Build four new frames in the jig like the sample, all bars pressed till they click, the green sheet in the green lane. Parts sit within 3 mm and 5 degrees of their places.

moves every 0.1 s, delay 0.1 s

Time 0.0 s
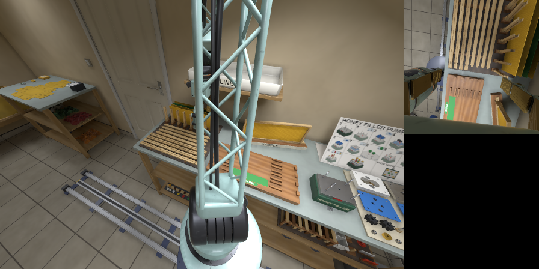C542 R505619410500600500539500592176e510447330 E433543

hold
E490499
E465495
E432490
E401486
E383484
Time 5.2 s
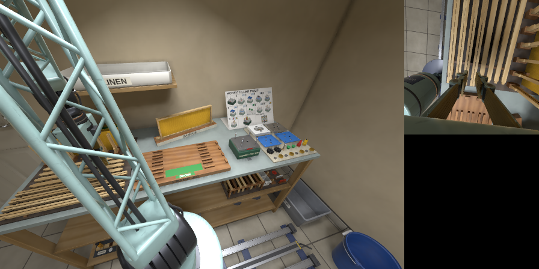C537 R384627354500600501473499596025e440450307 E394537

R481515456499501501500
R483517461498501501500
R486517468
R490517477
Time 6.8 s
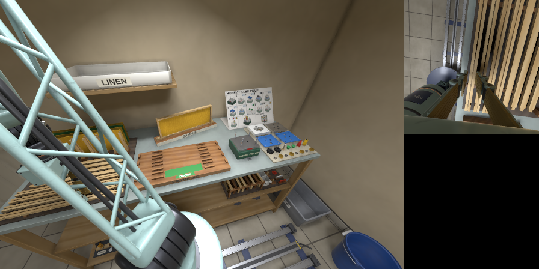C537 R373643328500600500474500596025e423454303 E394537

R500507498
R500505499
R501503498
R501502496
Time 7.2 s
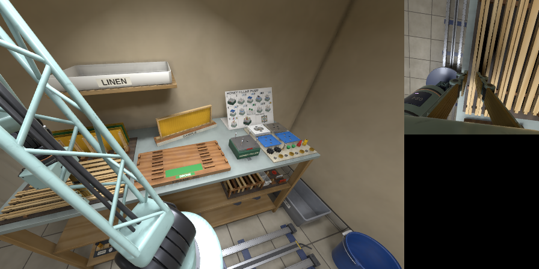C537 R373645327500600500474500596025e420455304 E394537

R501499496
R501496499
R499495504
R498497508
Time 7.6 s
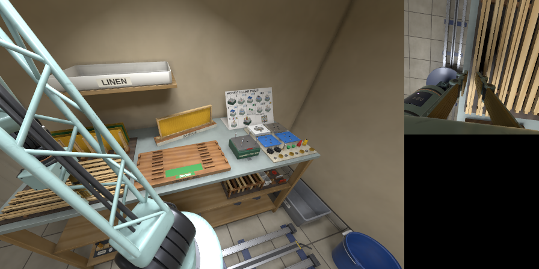C537 R373645326500600500474500596025e421455303 E394537

R498499507
hold
hold
hold
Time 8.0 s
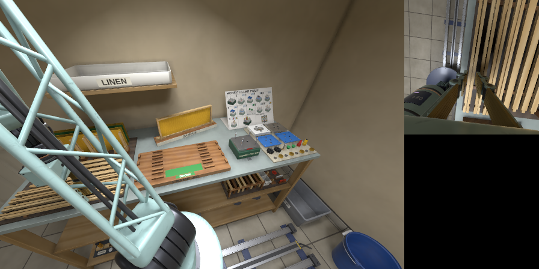C537 R373644329500600500474500596025e422455304 E394537

hold
R500504500500501500500
R499507500500502500500
R499509500
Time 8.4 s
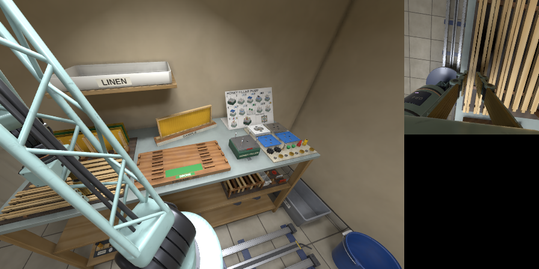C537 R373644329500600500474500597025e421455304 E394537

R500508500
hold
hold
hold
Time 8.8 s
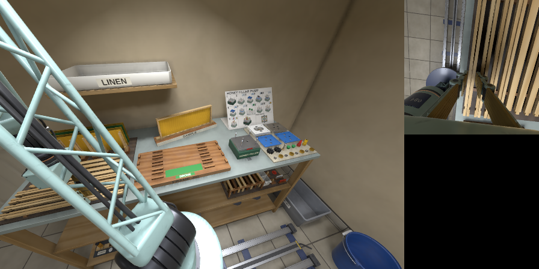C537 R373647329500600500475500597025e418456306 E394537

R500500500500500500485
hold
hold
hold
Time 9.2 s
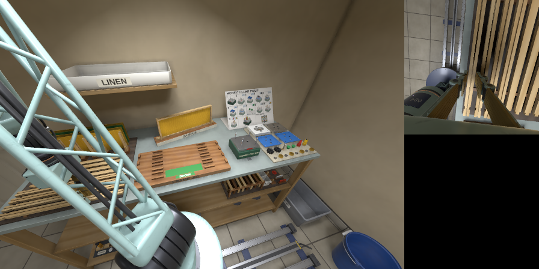C537 R373647329500600500475500597024e418456306 E394537

hold
hold
R500495500
R500486500
R500484500
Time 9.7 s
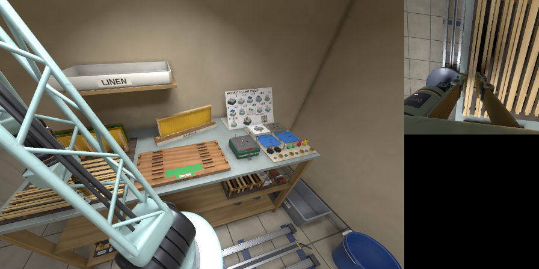C537 R373647329500600500475500597021e419456305 E394537

R500491500
hold
hold
R509494506
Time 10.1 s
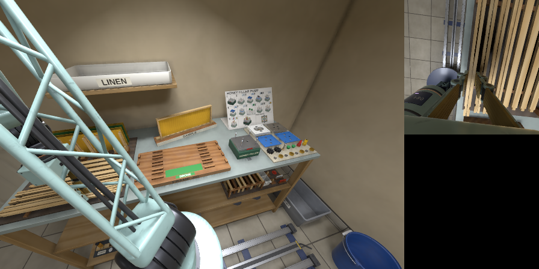C537 R372643329500600500475500597021e423454304 E394537

R519487513
R532482522
R540483528
R546486532
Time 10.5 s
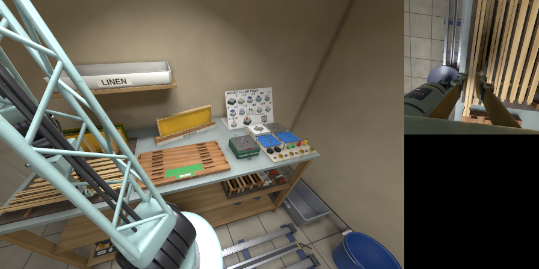C537 R380638334499600499475501597021e431451304 E394537

R549490532
R549495532
R549497532
R548500531
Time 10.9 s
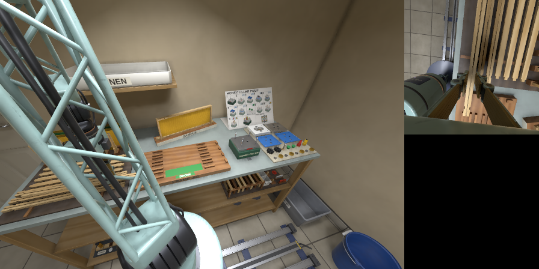C537 R399634347497600498475501597021e445448306 E394537

R547501529
R546502529
R546501529
R546501530
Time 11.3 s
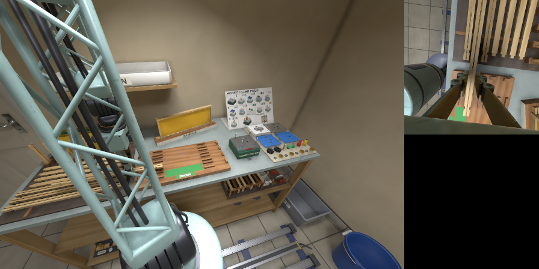C537 R418634359497600498475501597021e454448311 E394537

R546501529
R546502530502499497500
R547502531
R548502532
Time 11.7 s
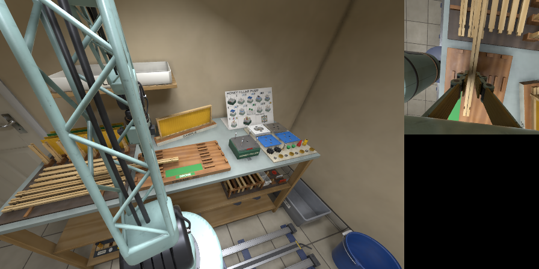C537 R434634370497600498475501597021e461448316 E394537

R549502532
R551502532
R552502531
R552502531
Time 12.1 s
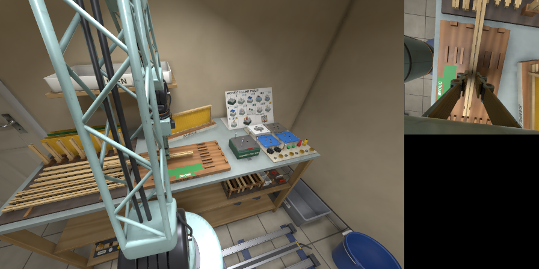C537 R456635385497600499474500597021e469450324 E394537

R550502532
R548503535
R541503537
R533503537
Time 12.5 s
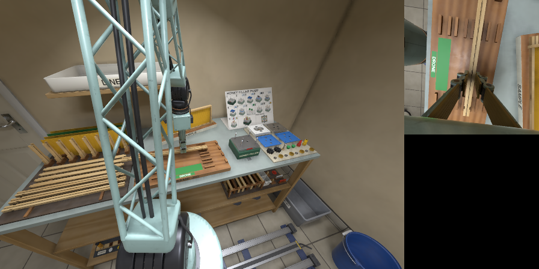C537 R477635398497600499474500597021e478453333 E394537

R524504533
R517505526
R510506518
R505506511
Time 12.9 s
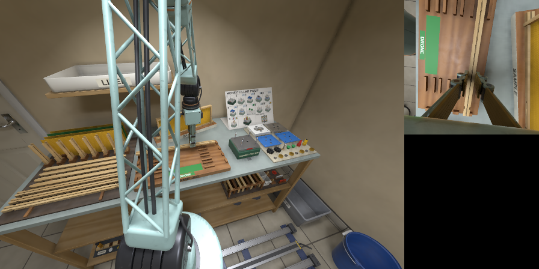C537 R488637411499600499474501597021e483457343 E394537

hold
hold
R500500500
hold
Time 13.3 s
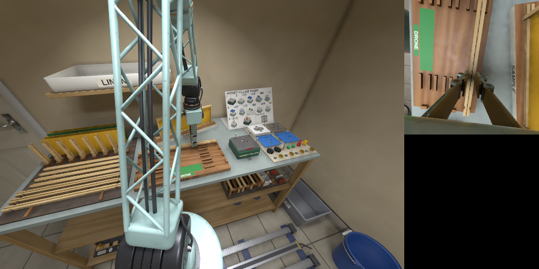C537 R489638414500600500474500597021e483458345 E394537

hold
hold
R501504500
R501508500
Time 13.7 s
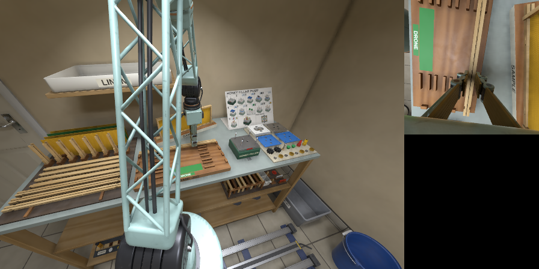C537 R489639414500600500474500597021e483458345 E394537

R501511501
R500510501
R500509500
R500507500
